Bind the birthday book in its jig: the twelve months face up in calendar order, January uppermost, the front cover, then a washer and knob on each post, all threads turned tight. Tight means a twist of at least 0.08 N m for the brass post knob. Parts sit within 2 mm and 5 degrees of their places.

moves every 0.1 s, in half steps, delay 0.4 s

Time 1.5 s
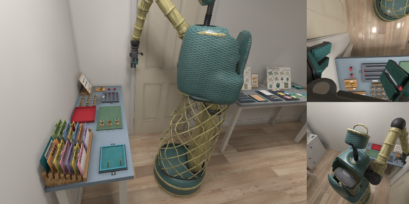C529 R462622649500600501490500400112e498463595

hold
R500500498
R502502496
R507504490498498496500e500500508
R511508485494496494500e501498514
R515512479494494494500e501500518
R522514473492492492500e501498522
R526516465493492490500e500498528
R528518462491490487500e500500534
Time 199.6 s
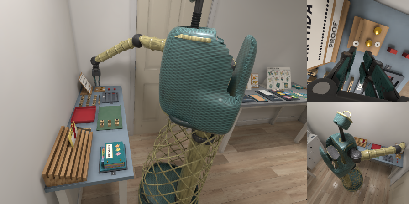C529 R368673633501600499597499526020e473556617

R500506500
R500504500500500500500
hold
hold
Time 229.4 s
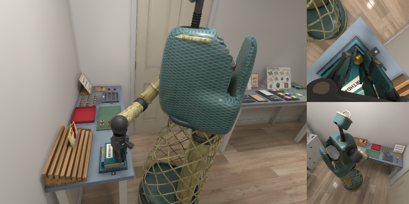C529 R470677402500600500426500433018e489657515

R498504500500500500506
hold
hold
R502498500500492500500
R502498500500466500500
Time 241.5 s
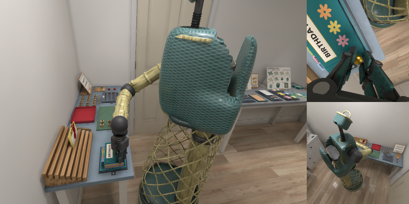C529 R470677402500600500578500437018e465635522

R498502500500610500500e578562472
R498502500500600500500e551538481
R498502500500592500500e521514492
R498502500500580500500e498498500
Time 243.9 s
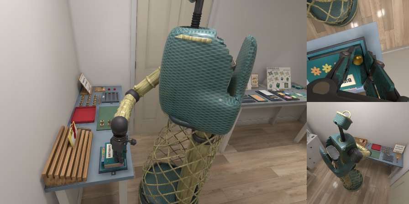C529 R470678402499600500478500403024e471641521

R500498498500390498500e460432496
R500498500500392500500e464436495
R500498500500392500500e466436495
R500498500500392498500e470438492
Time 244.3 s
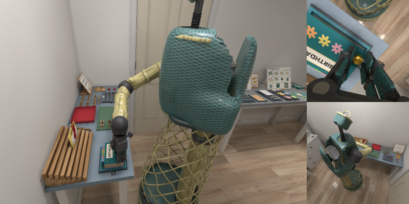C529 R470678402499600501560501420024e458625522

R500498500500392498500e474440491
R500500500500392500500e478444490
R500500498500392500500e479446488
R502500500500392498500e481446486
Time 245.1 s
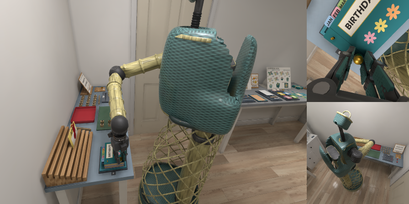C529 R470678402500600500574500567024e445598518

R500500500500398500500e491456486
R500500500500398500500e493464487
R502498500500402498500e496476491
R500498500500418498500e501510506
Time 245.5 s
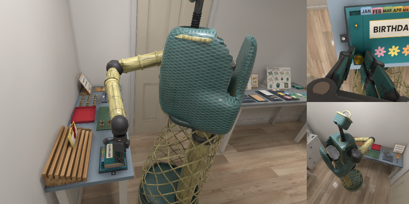C529 R470678402500600501503499600024e442587515

R498500500500440500476e506538519
R500500500498470500500
R502500500500490500500e503512504
hold
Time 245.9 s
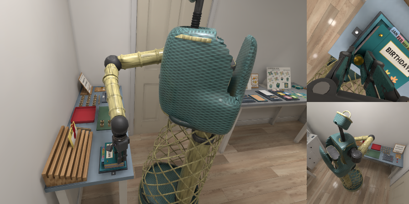C529 R470678402500600500433500575024e440579512

R500500500500508500500
R500500500500536500500e503514505
R500500500500564500500e506528509
R500500500500586500500e509536513
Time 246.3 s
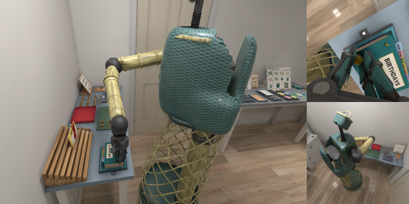C529 R470678402500600500415500553018e441584514

R500500500500598500500e511542514
R500500500500604500500e515550515
R500500500500608500500e517554515
R500500500500608500500e519556514
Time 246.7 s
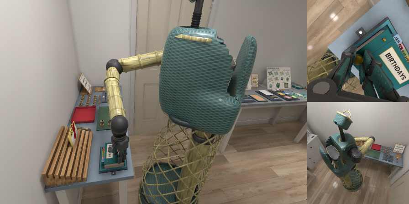C529 R470678402500600500431500572018e442588515

R500500500500608500500e521556514
R500500500500608500500e525558511
R500500500500608500500e529562511
R500500500500608500500e530562508
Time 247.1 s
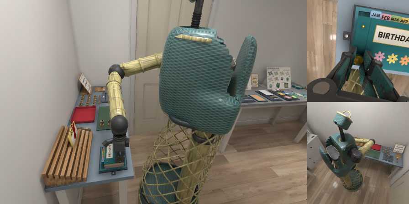C529 R470678402500600500502500600018e445598518

R500500500500608500500e532562506
R500500500500608500500e536564505
R500500500500610500500e542566504
R500500500500614500500e547570501
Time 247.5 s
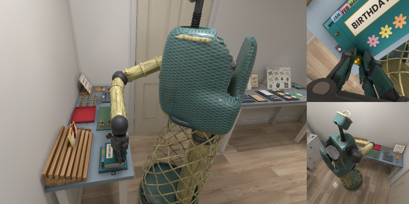C529 R470678402500600500574500567018e450611521

R500500498500614500500e553572498
R500500498500614500500e556572495
R498502500500614500500e560570492
R498502500500614500500e565570489
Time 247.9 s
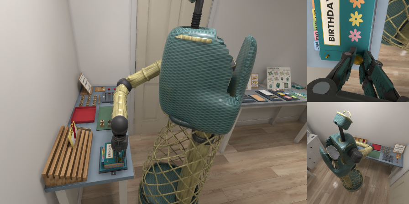C529 R470678402500600500600500490018e458625522

R498502500500612500500e570570484
R498502500500614500500e575568479
R498502500500614500500e578564474
R498502500500608500500
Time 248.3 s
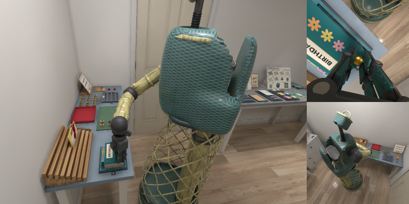C529 R470678402500600501556500417018e470641521

R498502500500598502500e538528486
R498502500500588502500e504504501
R498502500500574500500e478484511
R498502500500560500500e463472518
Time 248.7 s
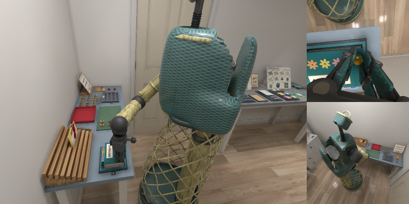C529 R470678402500600500474501403018e487656516

R498502500500536500500e470478514
hold
hold
hold
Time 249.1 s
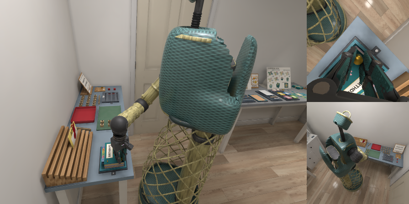C529 R470678402500600500419501441018e490658515

R500502500500498502510
R500502500500498502506
hold
hold
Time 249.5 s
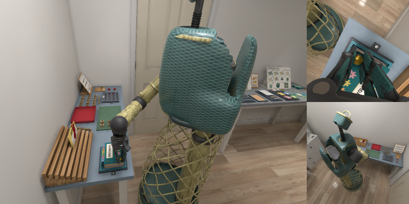C529 R470678402501600500411501455018e486655516

R500498498500486500500
R500498498500456500500e467474511
R500500500500426500500e448458517
R500500500500402498500e435442521
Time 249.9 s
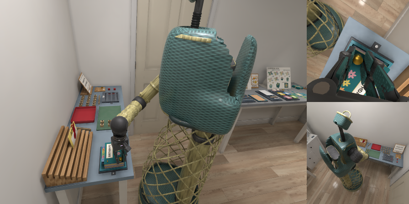C529 R470678402500600500411500455024e486655517

R500498500500390498500e431432520
R500498500500386498500e434428515
R500498500500386498500e437428513
R500498500500386498500e442428508
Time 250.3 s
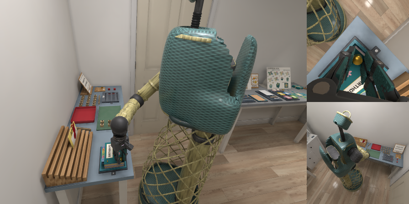C529 R470678402499600501429500430024e480650519

R500498500500384500500e446428505
R500498500500386500500e453430501
R502498500500386498500e457430499
R502500500500390498500e462434495
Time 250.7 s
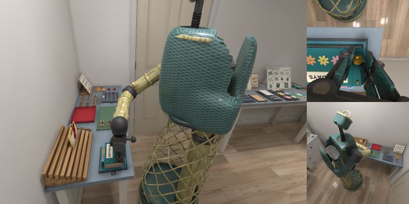C529 R470678402500600501505501400024e465634522

R500500500500392498500e466436495
R500498498500392498500e470438492
R500498498500390500500e471438489
R500500500500392500500e476442491
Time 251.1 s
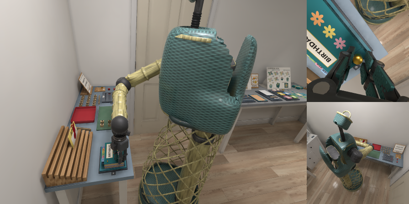C529 R470678402499600500580501440024e454619522

R500498500500392498500e478444490
R500498500500394498500e481448487
R500498500500396500500e483450489
R500500500500396500500e485450487
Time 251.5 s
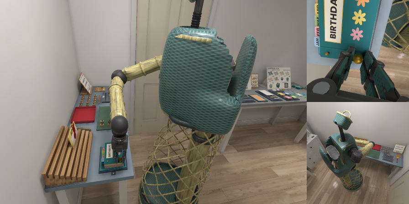C529 R470678402500600500598500518024e447605519

R500500500500398500500e487454488
R500500500500398500500e489454486
R500498500500396500500e491456486
R500500500500396500500e491458487
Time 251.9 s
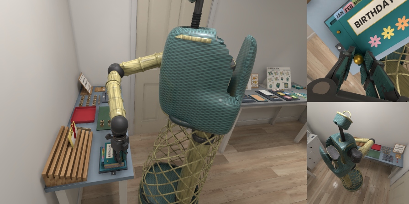C529 R470678402500600500555500584024e443593517

R500498500500396498500e493462487
R502498500500404498500e497484495
R500500500500422500500e506536517
R500500500500446500476e511564526
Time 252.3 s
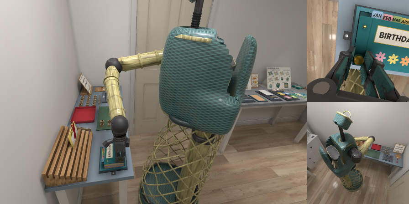C529 R470678402500600501480499598024e441583513

R500500500500474500500
hold
hold
R500500500500512500500e503512505
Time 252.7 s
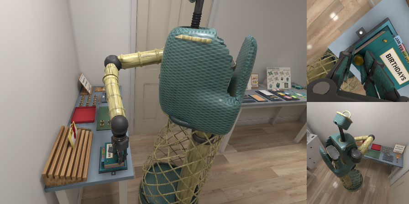C529 R470678402500600500421500561024e440581513

R500500500500540500500
R500500500500568500500e508532511
R500500500500590500500e511544516
R500502500500602500500e515550515
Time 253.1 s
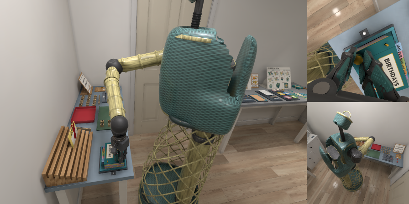C529 R470678402500600501414500552018e441586514

R500502500500604500500e517552515
R500502500500606500500e519554514
R500502500500606500500e521556514
R500502500500606500500e525558511
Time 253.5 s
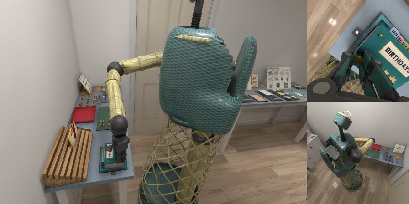C529 R470678402500600500447500585018e443593517

R500502500500608500500e527560511
R500502500500610500500e531564510
R500502500500610500500e534566507
R500502500500612500500e540568506
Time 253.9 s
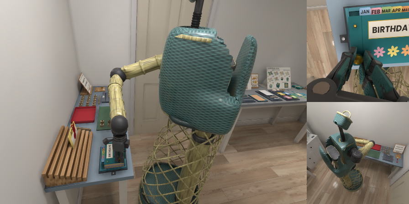C529 R470678402500600500524500597018e447604520

R500502500500612500500e544570503
R500502500500612500500e547570501
R500502500500610500500e551570498
R498502500500610500500e556570495
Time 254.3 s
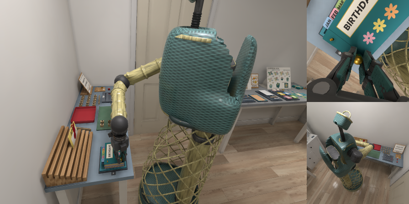C529 R470678402500600500588500548018e454618522

R498502500500612500500e560570492
R498502500500612500500e565570487
R498502500500610500500e568568484
R498502500500610500500e573566479
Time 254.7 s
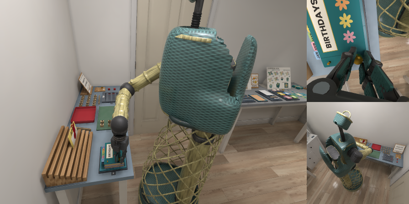C529 R470678402500600500594500466018e464633522

R498504500500612500500e578564474
R498504500500610500500
R498504500500600500500e538528486
R498504500500592500500e508508498
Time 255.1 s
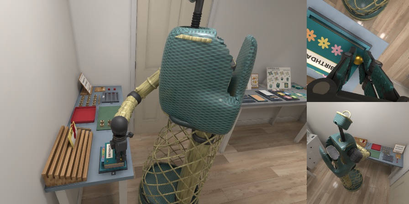C529 R470678402500600500537500407018e478648519

R498502500500582500500e500500500
R498502500500568500500e485488507
R498502500500554502500e468478515
R498500500500536502500e464474513
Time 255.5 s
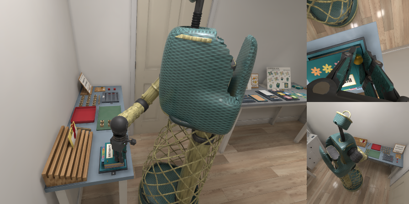C529 R470678402500600500459500409019e491659515

R498500500500524500500e471478510
R500500500500516500500e479482508
R500500500500510500500
hold
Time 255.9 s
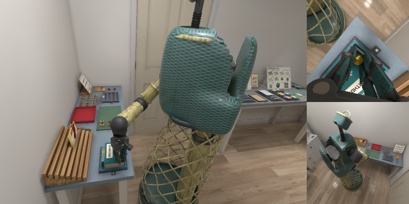C529 R470678402500600500419500441018e488656516

Re492496502
hold
hold
R500500500500506500500e496496501
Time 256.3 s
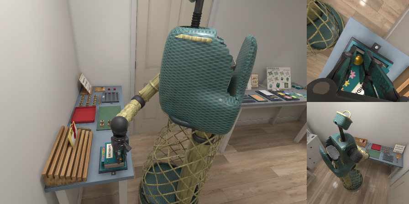C529 R470678402500600500412500453018e484653517

R500500500500512500500e493492504
hold
hold
hold
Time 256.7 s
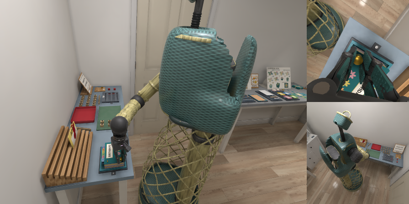C529 R470678402500600500412500453018e483653518

R498500500500516500500e490494502
R500500500500526500500e485488505
R500500500500520500500
hold
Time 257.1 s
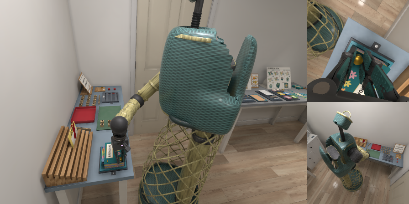C529 R470678402500600500410500457018e482652518

hold
R498500500500502500510
R498500500500500500508
hold
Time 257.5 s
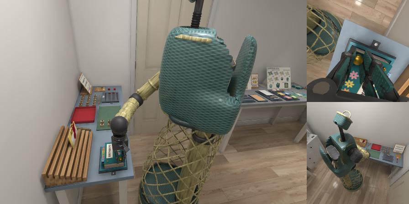C529 R470678402500600500405500468018e480650519

hold
hold
hold
R499486504e473476509
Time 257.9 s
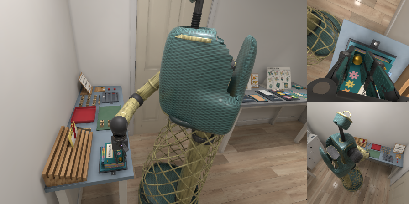C529 R470678402501600500405501469028e480650519

R496470511500496500500e453456520
R489456529500490500500
R483452546500486500497
R474460571500480500500e475472566
R464474593500474500500e480472592
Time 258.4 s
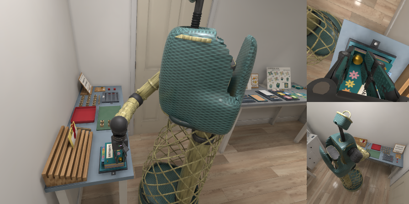C529 R470677403500600500405500469026e478648520

R455486611500470500500e484468613
R453494622502468500500e488464623
R454498624502468498500e497460625
R454498624502468498500e503456626
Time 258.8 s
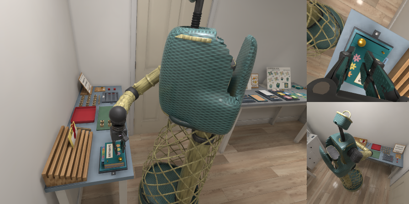C529 R466668413500600500409500459023e470640529

R453496622500468500500e510454622
R452496624500468500500e516452619
R454496624502468500500e523450614
R454498624502468500500e528448611
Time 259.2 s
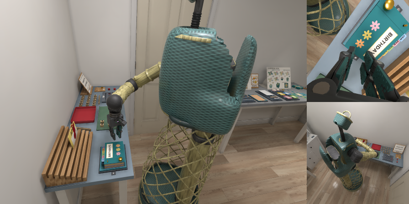C529 R456666438500600500421500439023e468633556

R453498622500470500500e533448603
R453498622500470500500e538448598
R451498622502468500500e541448592
R453498622502468500500e543450583
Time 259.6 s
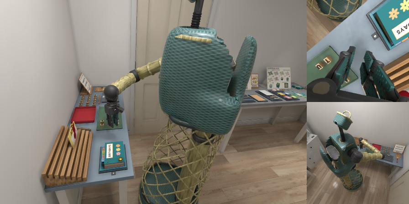C529 R446665465500600500438500421023e472622582

R453498622500468500500e547452580
R453498622500468500500e548452574
R454500624502468500500e546456564
R451500622502468502500e546460558
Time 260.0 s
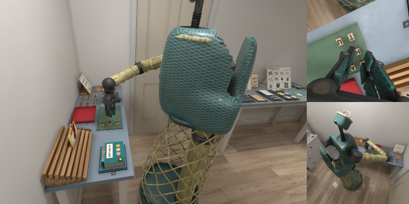C529 R435665492500600500459500409023e480611604

R453500622500468500500e545462552
R453498622500468500500e542462547
R453498622500468502500e537462540
R453500622502468502500e533470532
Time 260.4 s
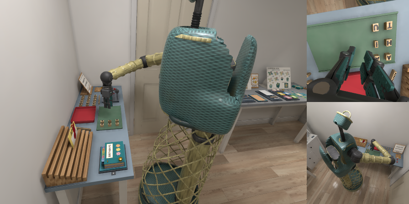C529 R425665520500600500482500402023e490601621

R453502622502468500500e528472527
R453502622500468500500e525476523
R453504622500468502500e522478520
R453504622502468502500e517484515
